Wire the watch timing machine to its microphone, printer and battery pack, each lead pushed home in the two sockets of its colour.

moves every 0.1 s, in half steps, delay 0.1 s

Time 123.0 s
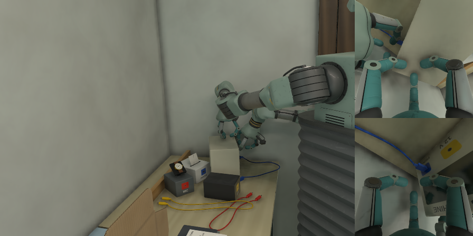C514 R572634617465587534407465493028t500478632i520511633m480511633e658589568 L553618614500600500440500420029t500522633i518486634m481489632e550562543

hold
hold
Li501501500
R503496495
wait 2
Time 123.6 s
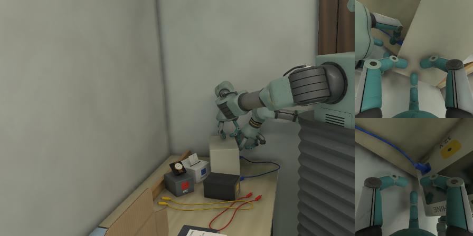C514 R572634616465587534407465493028t500478632i520511633m480511633e658589568 L553618614500600500440500420029t500522633i519489633m481489632e550562543

R503496497
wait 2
R515480493e512494510 L503468493t500507500i506496500m493496500
R523466485 L501442487502498500500t500512503i514492507m486492507
R530456467500504502500 L495430466506492499500t500516511i516490513m483490514
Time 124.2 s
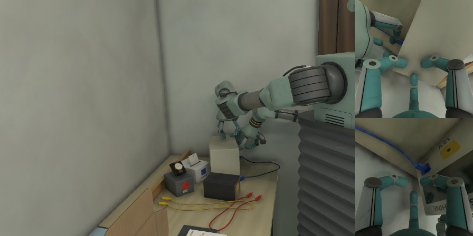C514 R573633616465587534407465493028t500478632i520511633m480511633e658590568 L553616614500600500441500420035t500526633i522488633m478487633e550562543

R528458449503506503500 L489440439512484499500t500515512i513492512m487492512
R529462435503510503500 L481460410516478499500t500510509
R535462425505514505500 L474476389520472496500
R545456421505518505500 L471488373523468493500
